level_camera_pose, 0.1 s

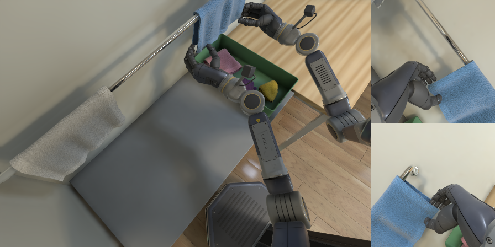R 180 494 618, -100 0 5, 5 0 100, 34, tips 15 22 124, 21 72 125, 4 72 125, -12 73 122, -28 75 109. L 35 487 466, -13 0 99, 99 0 13, 35, tips 15 -22 125, 21 -72 125, 4 -72 125, -12 -73 122, -28 -75 109. Camera 775, -2 92 40, 100 3 0
R545624405400500505505500600034t500500500i500500500m500500500r500500500l500500500 L509622366487500599599500513035t500500500i500500500m500500500r500500500l500500500

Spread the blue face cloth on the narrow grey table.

R543623403400500505505500600035t500499500i499500500 L510621368487500599599500513035
